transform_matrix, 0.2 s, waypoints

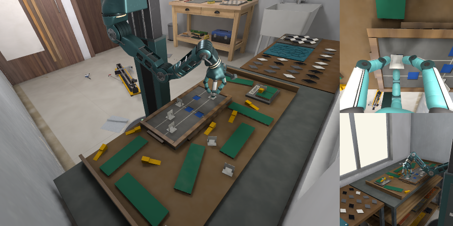R -28 539 58, 0 -2 -100, 82 -57 1, 32, tips 0 -24 153, 21 12 153, -21 12 153. Base. Camera 684 861 563, -57 -51 -64, -62 78 -7
matrix: 0.568 0.823 0.001 -0.028 0.823 -0.567 -0.019 0.539 -0.015 0.011 -1.000 0.058; gripper: 0.032; thumb: 0.000 -0.024 0.153; index: 0.021 0.012 0.153; middle: -0.021 0.012 0.153
base: 0.000 0.000 0.000

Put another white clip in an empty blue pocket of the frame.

matrix: 0.568 0.823 0.007 -0.028 0.823 -0.568 -0.008 0.539 -0.003 0.010 -1.000 0.068; gripper: 0.033; thumb: 0.000 -0.024 0.152; index: 0.021 0.012 0.152; middle: -0.021 0.012 0.152
